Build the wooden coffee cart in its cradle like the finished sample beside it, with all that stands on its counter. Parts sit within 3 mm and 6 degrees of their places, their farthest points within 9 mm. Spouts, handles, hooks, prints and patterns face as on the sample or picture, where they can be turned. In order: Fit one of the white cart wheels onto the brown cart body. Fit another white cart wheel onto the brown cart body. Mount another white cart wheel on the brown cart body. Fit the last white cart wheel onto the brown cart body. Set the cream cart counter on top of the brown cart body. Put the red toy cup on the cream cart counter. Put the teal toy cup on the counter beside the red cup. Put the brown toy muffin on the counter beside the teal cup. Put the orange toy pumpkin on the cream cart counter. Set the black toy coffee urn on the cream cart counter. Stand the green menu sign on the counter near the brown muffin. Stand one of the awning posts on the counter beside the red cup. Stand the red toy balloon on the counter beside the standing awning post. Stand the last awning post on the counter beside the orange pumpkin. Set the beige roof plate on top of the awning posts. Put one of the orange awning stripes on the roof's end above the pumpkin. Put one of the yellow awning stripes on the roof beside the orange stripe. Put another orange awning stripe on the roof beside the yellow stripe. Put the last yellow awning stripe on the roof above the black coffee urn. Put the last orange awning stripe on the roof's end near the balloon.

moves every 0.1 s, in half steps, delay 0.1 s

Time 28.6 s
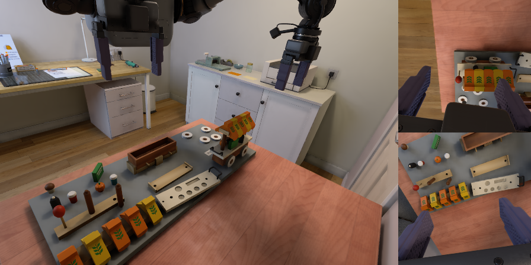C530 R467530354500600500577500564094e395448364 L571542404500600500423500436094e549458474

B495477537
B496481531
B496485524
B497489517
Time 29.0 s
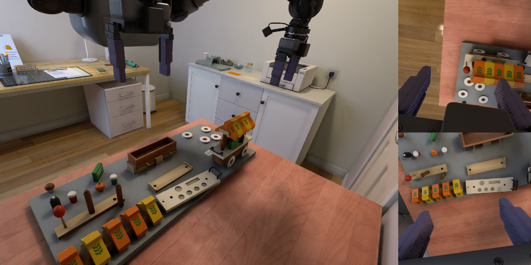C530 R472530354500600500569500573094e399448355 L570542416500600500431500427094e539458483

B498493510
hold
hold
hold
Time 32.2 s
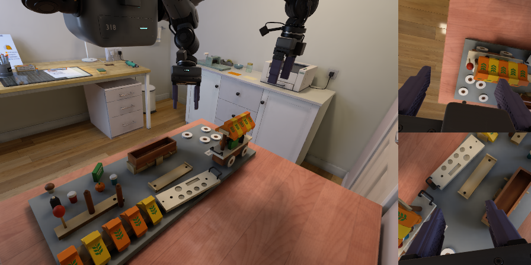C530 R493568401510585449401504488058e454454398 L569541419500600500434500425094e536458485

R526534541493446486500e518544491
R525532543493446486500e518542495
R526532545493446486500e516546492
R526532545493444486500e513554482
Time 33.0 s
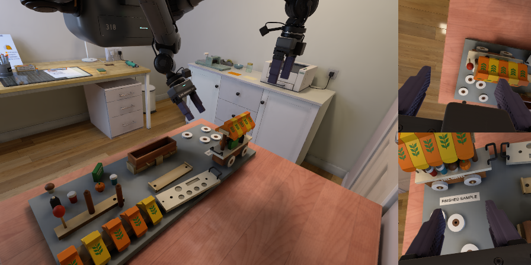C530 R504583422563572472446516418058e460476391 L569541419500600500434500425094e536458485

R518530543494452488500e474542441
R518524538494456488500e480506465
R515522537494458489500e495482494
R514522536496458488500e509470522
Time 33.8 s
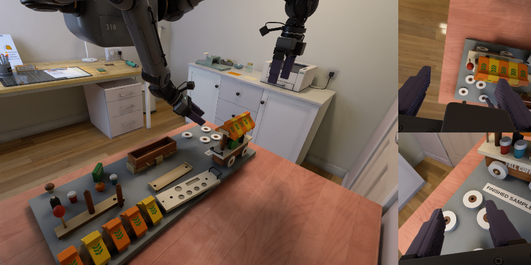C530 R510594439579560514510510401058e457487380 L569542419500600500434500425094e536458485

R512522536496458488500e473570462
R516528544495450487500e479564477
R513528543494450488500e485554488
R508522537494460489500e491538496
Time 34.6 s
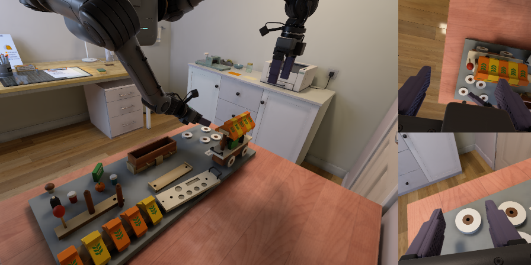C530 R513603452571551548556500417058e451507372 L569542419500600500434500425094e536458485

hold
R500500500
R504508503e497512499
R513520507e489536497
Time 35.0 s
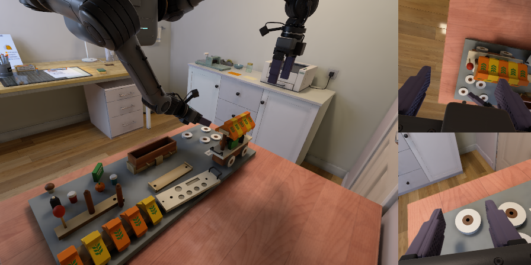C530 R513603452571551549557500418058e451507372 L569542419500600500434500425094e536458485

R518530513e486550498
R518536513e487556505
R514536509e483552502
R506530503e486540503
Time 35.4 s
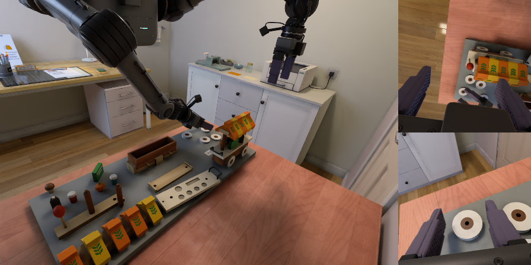C530 R517610455571551549557500418058e448516372 L569542419500600500434500425094e536458485

R503520501500500500460e492524502
R500508500500500500460e496510500
R500502500500500500460
R500500500500500500460
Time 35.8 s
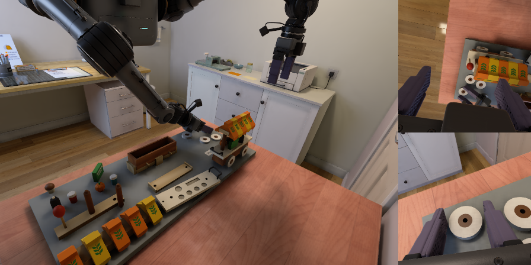C530 R518613455571551549556500417045e446522373 L569541419500600500434500425094e536458485

R498500501500500500460
R498500501500500500490
R500492500500500500490e497498495
R500476500500500500490e486498482
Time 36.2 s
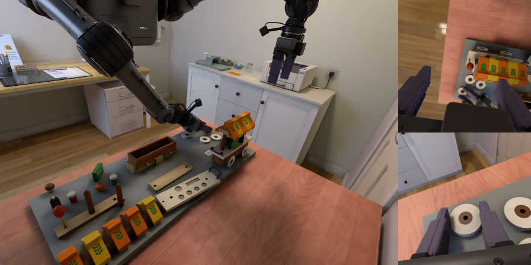C530 R517613455571551549557500418041e446522373 L569542419500600500434500425094e536458485

R495464496496498502500e477492469
R485462488492494502500e477480465
R472468476482486500500e474468459
R456478467470474502500e473458457
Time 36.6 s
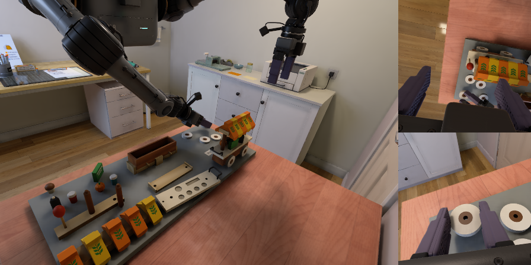C530 R515605453569554548559497419041e442520367 L569542419500600500434500425094e536458485

R445486459460468505500e471454457
R440488454457466504500e472454463
R438490454457466504500e468460465
R438490454457466504500e474458471
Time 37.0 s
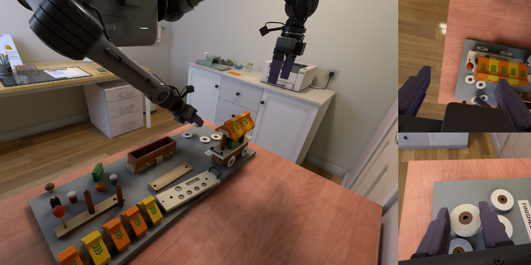C530 R503602444557569545576476440041e436511358 L569541419500600500434500425094e536458485

R438490454457466504500e487444480
R440490450457466504500e489446483
R439492448457466504500e489454488
R438490451457468504500
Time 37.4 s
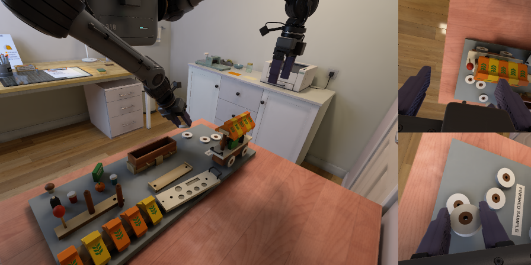C530 R490600433545583533589463471041e431501352 L569541419500600500434500425094e536458485

R440488450457468504500e504450500
R442488449457466504500e499466498
R439490448457466504500
R441492447457468504500
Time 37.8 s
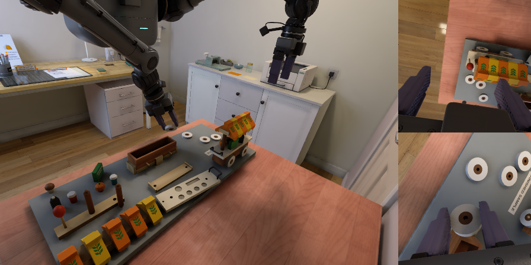C530 R477597421537592515592461507041e430491351 L569542419500600500434500425094e536458485

R443500446457468504500e519472515
R441508447457466504500e512506505
R439514448457466504500e513522504
R441518447457468504500e532518517
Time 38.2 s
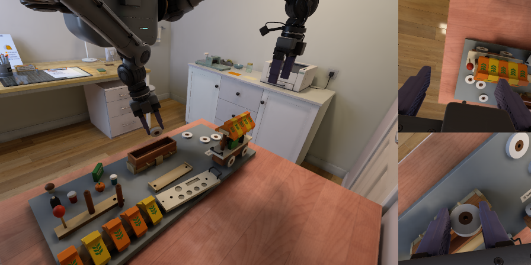C530 R464597410534594494587471541041e432486353 L569541419500600500434500425094e536458485

R444518448456468502500
R444518448457468504500
R449514454462470504500
R461510464470476502500
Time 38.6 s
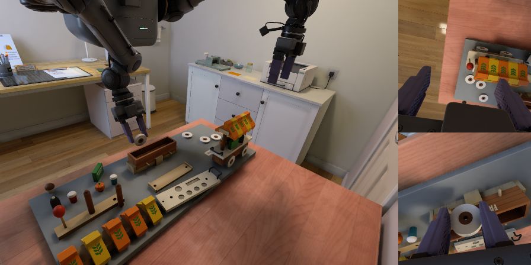C530 R451601398536589473573491567041e439490358 L569542419500600500434500425094e536458485

R477508478480486501500
R491504491491496500500
R498502496
R499502498498500501500
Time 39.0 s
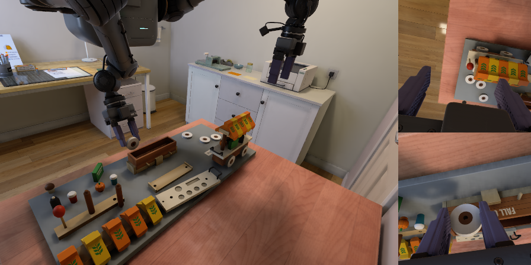C530 R447602394539586466567499574041e447495366 L569542419500600500434500425094e536458485

hold
hold
R502516499
R502534499
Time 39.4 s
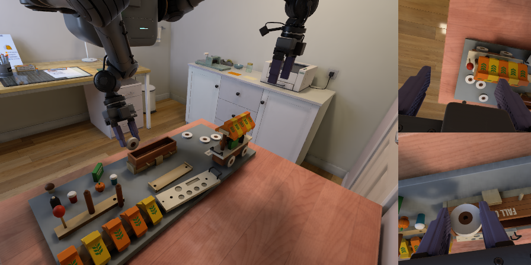C530 R447602394538586466567500575041e447495367 L569542419500600500434500425094e536458485

R501540497502498499500e470532473
R501536497e456534460
R503524494e460522467
R509512495e470508473
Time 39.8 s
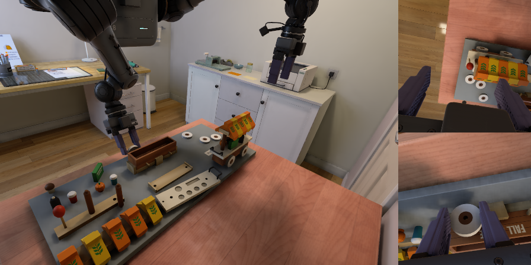C530 R448610393539586466566500575041e442502361 L569541419500600500434500425094e536458485

R510504493e474500480
R509500491e477496485
R511500490e483490484
R514500488
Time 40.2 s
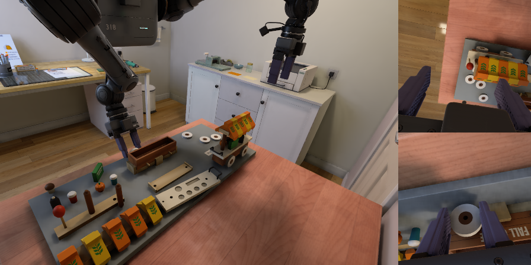C530 R449611392538586467566500575041e437503357 L569542419500600500434500425094e536458485

R519500485
R523500484
hold
hold
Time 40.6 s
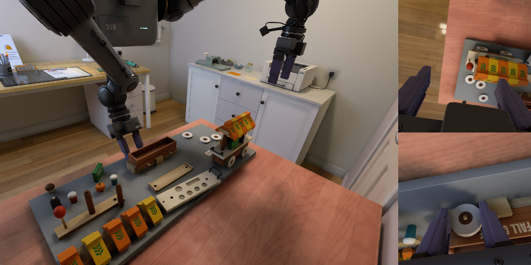C530 R452611390539586467566500575041e435500355 L569542419500600500434500425094e536458485

hold
hold
R502500499500500500510
R502500499500500500508
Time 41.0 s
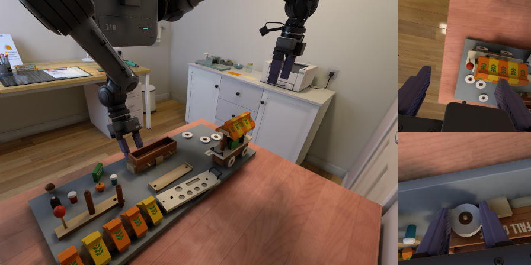C530 R452611390539586467566500575041e435499355 L569542419500600500434500425094e536458485

hold
hold
hold
hold
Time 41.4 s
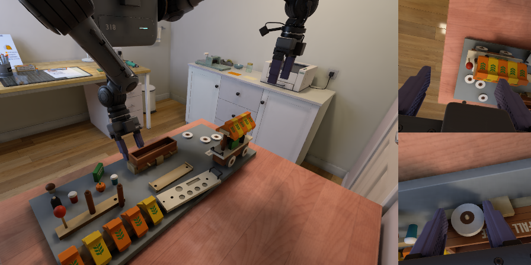C530 R452611389539586466566500575049e435499355 L569542419500600500434500425094e536458485

R501496502
R501478502
R502456504502502499500e494478492
R506438508506506499500e472476476
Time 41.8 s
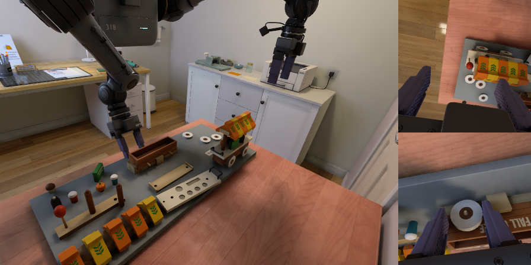C530 R452608389538586466566500575049e435498355 L569542419500600500434500425094e536458485

R510438515515512499509e458470472
R520462526528522497500
R528486537537532494500
R532496540542536494500
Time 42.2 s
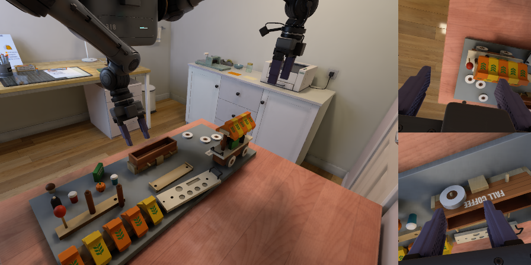C530 R456598394536590475575488565058e427492349 L569542419500600500434500425094e536458485

R532498540545534495500
R530498541544534493500
R531500542542534494500
R533500542543534496500
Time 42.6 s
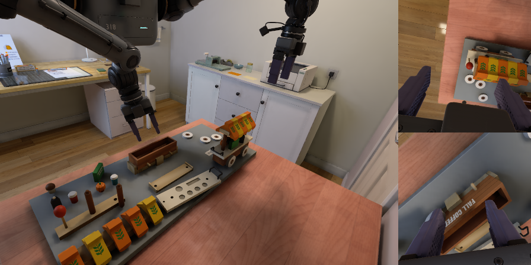C530 R462597403536593496588468535058e416494344 L569542419500600500434500425094e536458485

R532500540545536495500
R532500540544536493500
R532502540542534494500
R534502539542534494500
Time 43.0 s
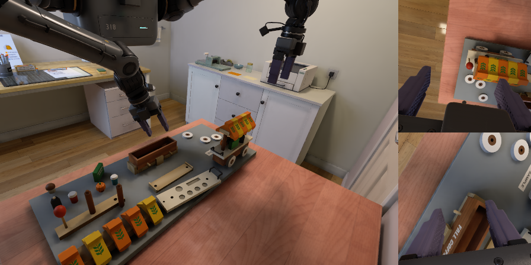C530 R469597412540590516591459498058e408501341 L569542419500600500434500425094e536458485

R534504539544536493500
R534506539544536493500
R535510538542534494500e478550505
R535510538542534494500e484550508
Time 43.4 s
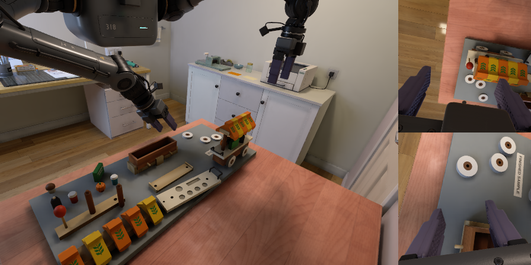C530 R477598421550580532584463461058e401511341 L569542419500600500434500425094e536458485

R535510536542534494500
R533510537544536493500
R535510536544536493500
R535510536542534494500
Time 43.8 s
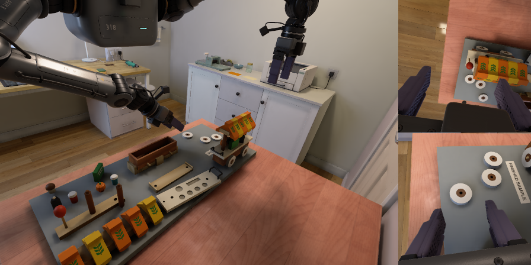C530 R485601429563566540568478430058e398523343 L569542419500600500434500425094e536458485

R533508533540532495500
R527506526534528496500
R518506518523520497500
R509502509
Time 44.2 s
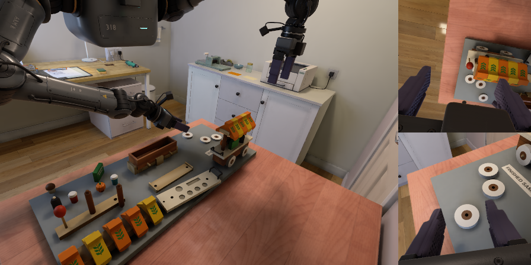C530 R491602435574553542550498413058e396536349 L569542419500600500434500425094e536458485

R502500504502502499500
hold
hold
hold
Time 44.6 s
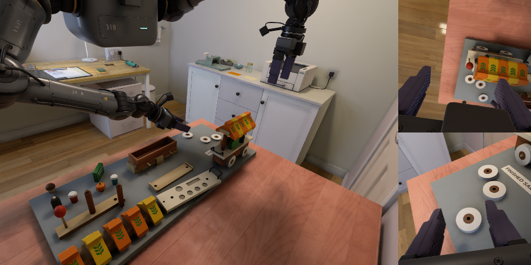C530 R492602436575552541548500412058e395539351 L569542419500600500434500425094e536458485

R509514504
R520528508
R523534510
R521536510499500498500
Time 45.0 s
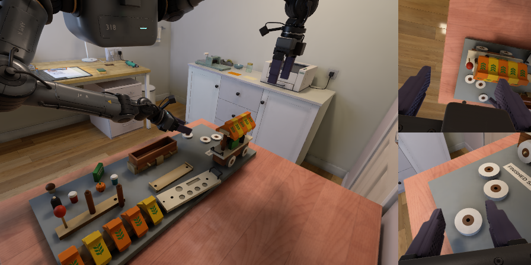C530 R494606437575552541548500412058e398541352 L569542419500600500434500425094e536458485

R513534507
R505528502500500500460
R502514499500500500460
R500504500500500500460
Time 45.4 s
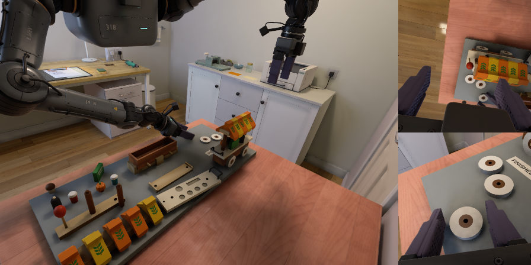C530 R497613438575551541548500412057e401545356 L569542419500600500434500425094e536458485

R498500501500500500460
R500500500500500500460
R499500498500500500490
R499498498500500500490
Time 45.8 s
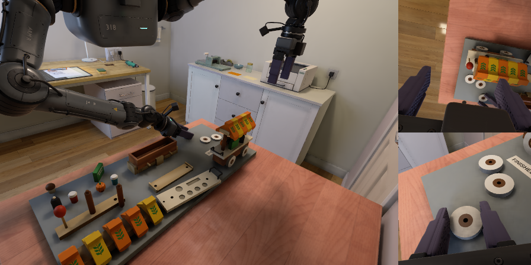C530 R497613438575551541548500412043e400545356 L569542419500600500434500425094e536458485

R500484500500500500490
R499468498
R493464495494494501500e503470480
R486470491486488503500
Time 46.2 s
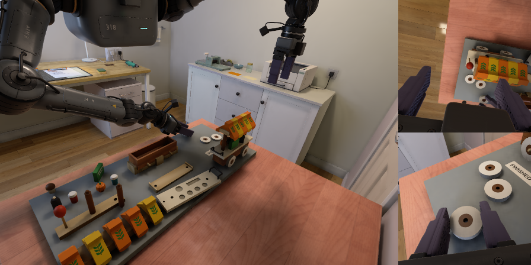C530 R496609438575552541549499413043e400543355 L569542419500600500434500425094e536458485

R481480490473478505500
R476488488464470505500
R474494484460466505500
R473498483458464506500
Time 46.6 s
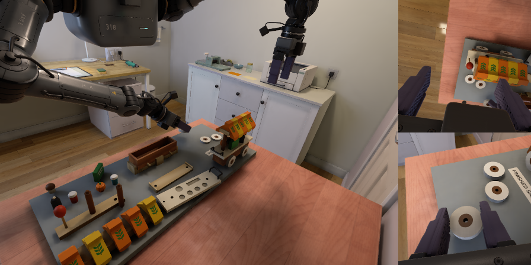C530 R492605435566562542564482425043e403534349 L569542419500600500434500425094e536458485

R471498483456464507500
R470498482456464507500
R469500480458466506500
R471498479457466504500
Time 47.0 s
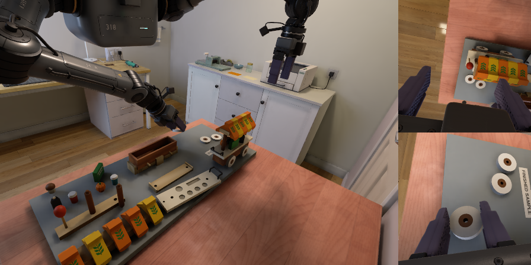C530 R485604431553577535582465454043e410522346 L569542419500600500434500425094e536458485

R471498479458466506500e553446506
R471498479456464507500e557448511
R473496478456464507500e556456516
R470496477458466506500e556456521
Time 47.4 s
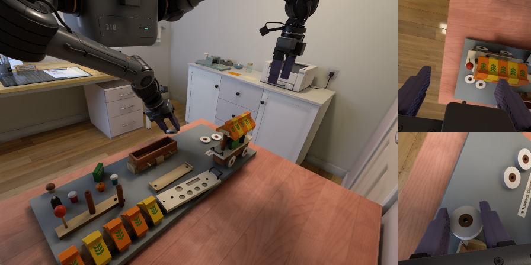C530 R479604426543588520590458490043e420511347 L569542419500600500434500425094e536458485

R472496476458466506500
R473496478458466506500
R473496478456466507500
R473496478456466507500
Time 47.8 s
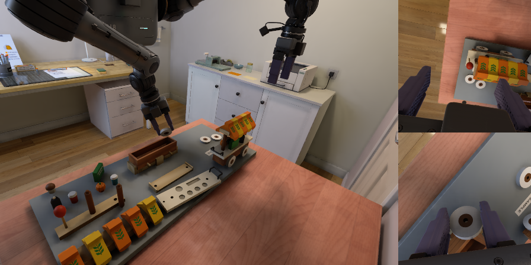C530 R473603421537593501589464527043e432502353 L569542419500600500434500425094e536458485

R475496477458466506500
R475498477457466504500
R473500478457464504500
R476500481458466506500e577476600
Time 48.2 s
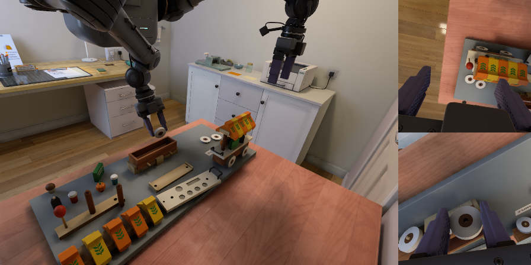C530 R467602415536591481578481559043e446497365 L569542419500600500434500425094e536458485

R479502482464474505500e568480600
R486502487475482504500e545494569
R492502493486490503500e518506535
R496500497e507506510
